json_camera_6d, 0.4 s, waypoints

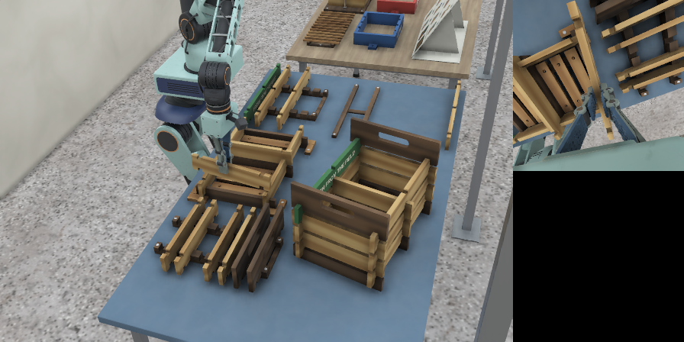R -88 -18 1667, 6 80 60, -46 55 -69, 11. Base. Camera 1944, -7 -79 -61
{"arm": {"position": [-0.088, -0.018, 1.667], "rotation": [0.884, 0.234, -0.404, -0.463, 0.552, -0.694], "gripper": 0.011}, "base": [0.000, 0.000, 0.000]}

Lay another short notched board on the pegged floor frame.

{"arm": {"position": [-0.084, -0.009, 1.691], "rotation": [0.937, 0.165, -0.307, -0.344, 0.581, -0.737], "gripper": 0.000}, "base": [0.000, 0.000, 0.000]}
